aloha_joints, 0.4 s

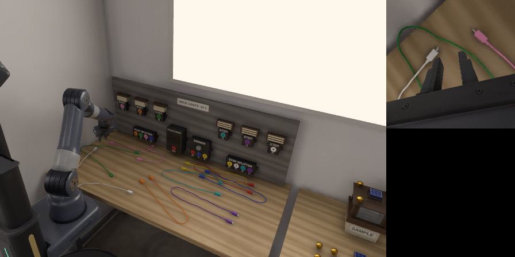R joints -19 41 82 29 41 -67, 558 245 82, 19 40 -90, 92 -40 1, 28. Torso joints 425. Base. Camera -563 -925 1037, 78 38 -49, 46 -89 4
[-0.327, 0.719, 1.440, 0.511, 0.717, -1.178, 0.25, 0.425, 0.000, 0.000, 0.000]

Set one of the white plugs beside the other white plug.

[-0.486, 0.632, 1.614, 0.187, 0.415, -0.314, 0.25, 0.425, 0.000, 0.000, 0.000]
